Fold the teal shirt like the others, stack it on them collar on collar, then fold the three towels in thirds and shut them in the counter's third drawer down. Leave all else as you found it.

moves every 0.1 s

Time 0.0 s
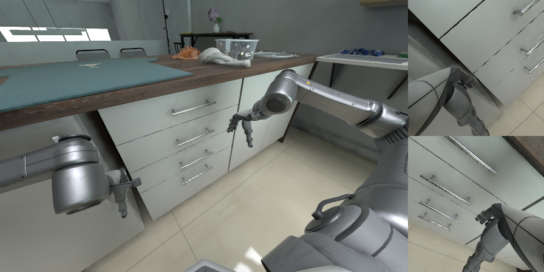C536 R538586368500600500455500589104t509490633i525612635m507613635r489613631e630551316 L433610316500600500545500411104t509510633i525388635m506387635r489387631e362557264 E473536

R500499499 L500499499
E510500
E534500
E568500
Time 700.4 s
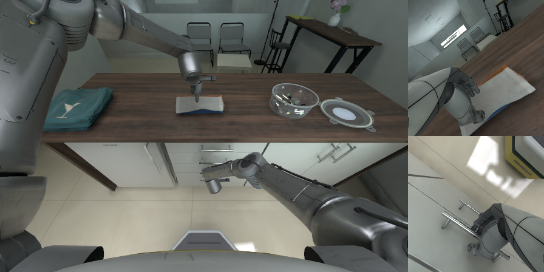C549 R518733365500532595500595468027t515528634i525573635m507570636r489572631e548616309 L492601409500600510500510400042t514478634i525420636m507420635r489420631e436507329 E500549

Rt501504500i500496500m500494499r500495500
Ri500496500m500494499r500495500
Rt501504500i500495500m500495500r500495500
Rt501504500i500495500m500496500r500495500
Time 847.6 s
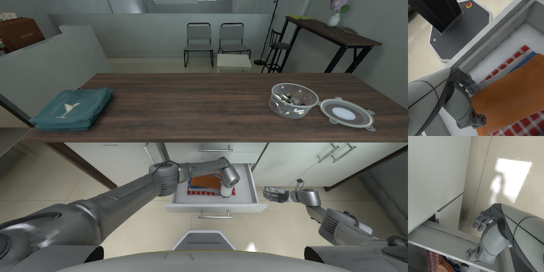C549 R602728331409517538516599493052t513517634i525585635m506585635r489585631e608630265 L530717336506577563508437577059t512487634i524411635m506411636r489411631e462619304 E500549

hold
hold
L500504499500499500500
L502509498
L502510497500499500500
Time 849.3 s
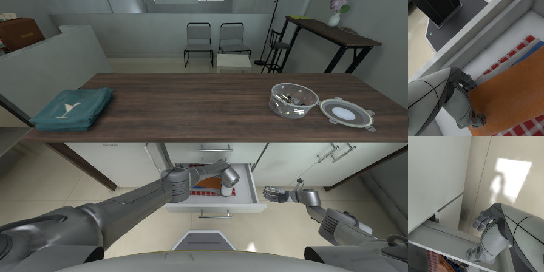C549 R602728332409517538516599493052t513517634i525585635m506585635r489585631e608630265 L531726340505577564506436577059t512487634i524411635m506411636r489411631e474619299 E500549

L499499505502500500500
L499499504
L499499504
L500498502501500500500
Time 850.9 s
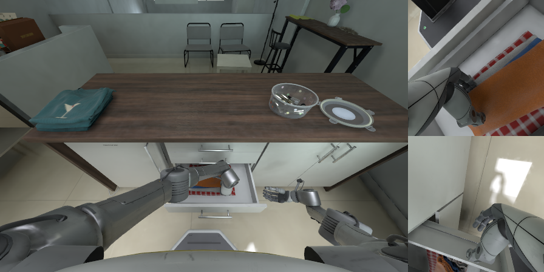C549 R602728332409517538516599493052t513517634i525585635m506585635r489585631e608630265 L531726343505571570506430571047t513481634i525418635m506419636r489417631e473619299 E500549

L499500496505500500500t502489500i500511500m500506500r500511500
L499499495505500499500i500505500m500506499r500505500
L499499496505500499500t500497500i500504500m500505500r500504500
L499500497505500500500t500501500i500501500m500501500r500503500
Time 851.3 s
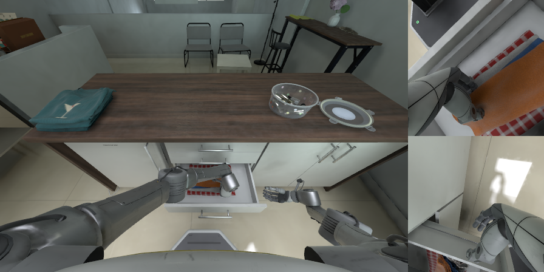C549 R602728331409517538516599493052t513517634i525585635m506585635r489585631e608630265 L531726342506566575505425565032t514474634i525426636m506426636r489425631e471620299 E500549

L499499497503500500500t500493498i500506499m500502499r500506500
Lt500498500i500501500m500502500r500501500
Lt500497499i500502499m500502499r500501500
Lt500491498i499505499m500504499r500503500
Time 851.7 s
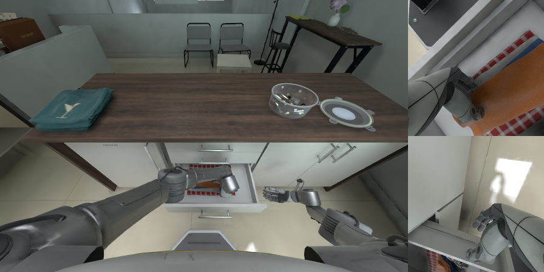C549 R602728331409517538516599493052t513517634i525585635m506585635r489585631e608630265 L531726341506564576505423564029t515473634i525428635m506426635r489428631e470621299 E500549

Lt500498500i500499500m500501500r500499500
Lt500497500i500501500m500501500r500501500
Lt500501501i500498501r500497500
Li500499500
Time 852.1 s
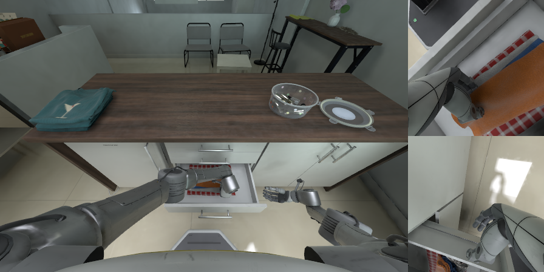C549 R602728332409517538516599493052t513517634i525585635m506585635r489585631e608630265 L531726341506564576505423564028t515472634i525428635m506427636r489428631e470621299 E500549

Li500499500
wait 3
L499499500t501497500r500501500
L499499501501500500500t501494500i500504500m500505500r500505500
L499498501502500500500t501493500i500505500r500506500
Lt501493500i500505500m500506500r500506500
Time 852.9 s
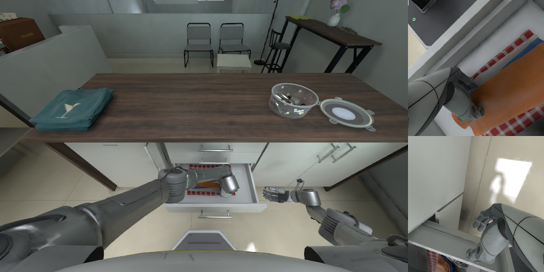C549 R602728332409517538516599493052t513517634i525585635m506585635r489585631e608630265 L531726342506563577505423563026t515471635i525429636m506428636r489430632e470621299 E500549

L499498500502500500500t501492499i500506500m500507499r500506500
Lt501497499i500506500m500507499r500506500
Li500507500m500508499r500506500
Li500508499m500503499r500507499
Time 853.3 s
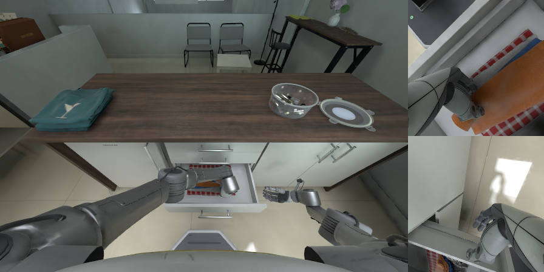C549 R602728332409517538516599493052t513517634i525585635m506585635r489585631e608630265 L531726342506562578505422562023t515472635i525434636m506432637r489436632e470620299 E500549

Li500509499r500507499
Li500508499r500507499
Li499508499m500501499r500506499
Li499509499r500507499
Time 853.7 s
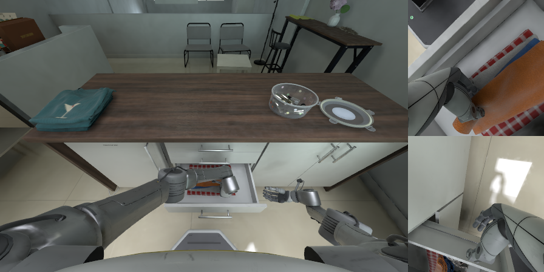C549 R602728332409517538516599493052t513517634i525585635m506585635r489585631e608630265 L531726342506562578505422562022t514474635i526440637m506433636r489442632e470620299 E500549

Lt502483496i498508497m500505498r500503499
Lt501492499i499504499m500503500r500503499
Li499503499m500505500r500506499
Lm500505500r500506499
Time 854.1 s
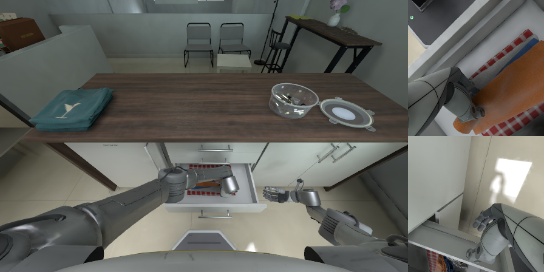C549 R602728332409517538516599493052t513517634i525585635m506585635r489585631e608630265 L531726342506562578505422562020t514474635i526440637m506435636r488443632e470621299 E500549

Lm500506499
Lm500507499
Lm500507499
Lm500507499
Lt502489498i499505498m500504498
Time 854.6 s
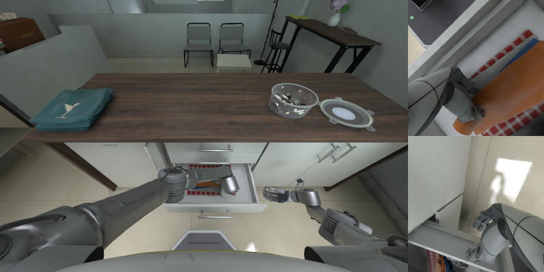C549 R602728332409517538516599493052t513517634i525585635m506585635r489585631e608630265 L531726342506562578505422562018t514475636i525441637m507440637r488446632e470621299 E500549

Lt503473493i497514495m499508496
Lt505458485i495522491m499512493
Lt502482496i498508497m500507497
Lt504468490i496516493m500511495r501506497
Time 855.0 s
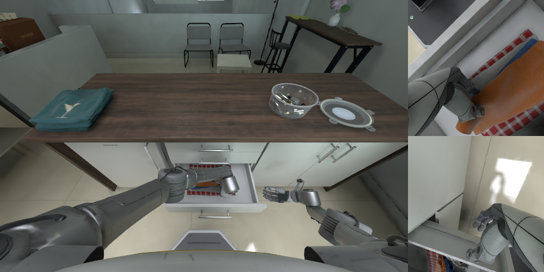C549 R602728332409517538516599493052t513517634i525585635m506585635r489585631e608630265 L531726342506562578505422562014t515472635i526443636m507440637r488446633e470621299 E500549

Lt502488498i498506498m500505498r501503498
Lt503472491i497515494m499509495r500505498
Lt501492499i500504499m499504498r500502499
Lt503475493i497513495m499509496
Lt505460486i495521491m499513494r501506497
Lt507450477i493527486m499517491r500508496
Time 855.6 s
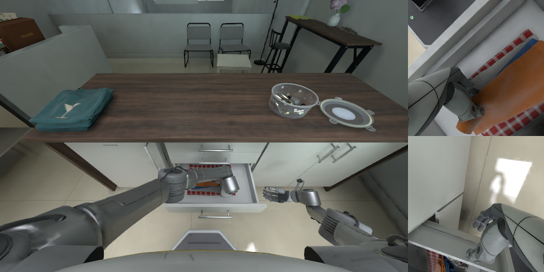C549 R602728332409517538516599493052t513517634i525585635m506585635r489585631e608630265 L531726342506562578505422562013t515471636i525442637m507440637r489446632e470620299 E500549

Lt507451477
Lt507452477i494528486m497517491r500507497
Lt507452477i493527487
Lt507452477
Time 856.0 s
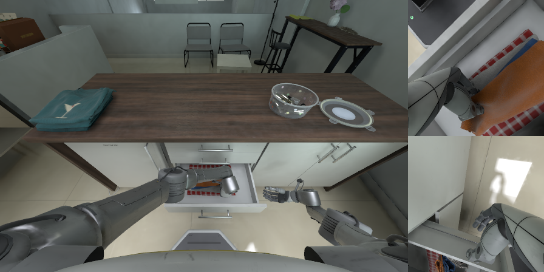C549 R602728331409517538516599493052t513517634i525585635m506585635r489585631e608630265 L531726342506562578505422562011t515469635i526443637m502441636r488449631e470620299 E500549

Lt507452477m504516492r501506497
Lt507452477
Lt507451477m503516492
Lt507451477i492528486m498517492
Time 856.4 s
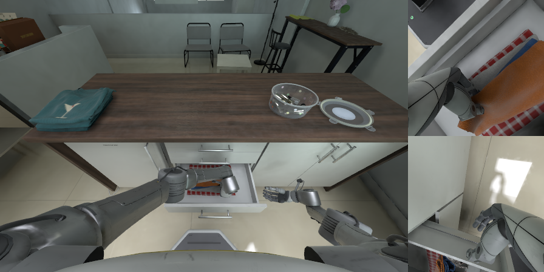C549 R602728331409517538516599493052t513517634i525585635m506585635r489585631e608630265 L531726342506562578505422562011t515469635i526443636m508442636r489448631e470620299 E500549

Lt507450477r500506497
Lt507450476
Lt507449476m495517492
Lt507449476
Lt507449476
Lt507449476m496517491
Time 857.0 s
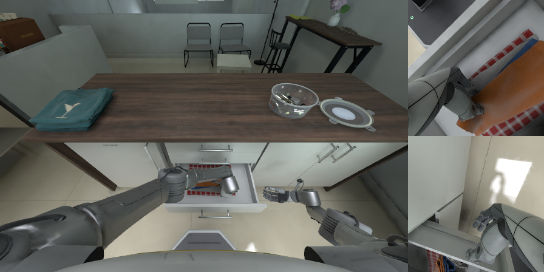C549 R602728331409517538516599493052t513517634i525585635m506585635r489585631e608630265 L531726342506562578505422562010t515470636i526444636m509442637r488448632e470621299 E500549

Lt507449476
Lt507449476
Lt507449476
Lt507449476
Lt507449476
Lt507449476
Lt507449476
Lt507449476
Lt507449476
Lt507449476
Lt507449476
Lt507449476
Lt507449476
Lt507449476
Lt507449476
Lt507449476
Lt507449476
Lt507449476
Lt507449476
Lt507449476
Lt507449476
Lt507449476
Lt507449476
Lt507449476
Lt507449476
Lt507449476
Lt507449476
Lt507449476
Lt507449476
Lt507449476
Lt507449476
Lt507449476
Lt507449476
Lt507449476
Lt507449476
Lt507449476
Lt507449476
Lt507449476
Lt507449476
Lt507449476
Lt507449476
Lt507449476
Lt507449476
Lt507449476
Lt507449476
Lt507449476
Lt507449476
Lt507449476
Lt507449476
Lt507449476
Lt507449476
Lt507449476
Lt507449476
Lt507449476
Lt507449476
Lt507449476
Lt507449476
Lt507449476
Lt507449476
Lt507449476
Lt507449476
Lt507449476
Lt507449476
Lt507449476
Lt507449476
Lt507449476
Lt507449476
Lt507449476
Lt507449476
Lt507449476
Lt507449476
Lt507449476
Lt507449476
Lt507449476
Lt507449476
Lt507449476
Lt507449476
Lt507449476
Lt507449476
Lt507449476
Lt507449476
Lt507449476
Lt507449476
Lt507449476
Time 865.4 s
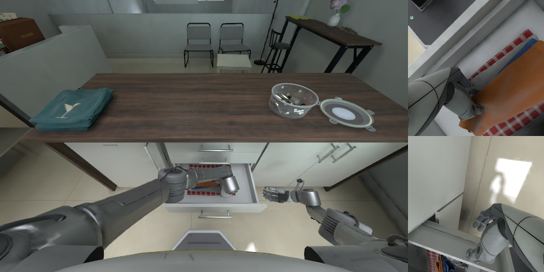C549 R602728331409517538516599493052t513517634i525585635m506585635r489585631e608630265 L531726342506562578505422562010t515469636i526444636m506442637r488449631e470620299 E500549

L499497499502500499500t507449476
L498494499504500499500t507449476
L498493499505500500500t507449476
L498492499506500500500t507449476
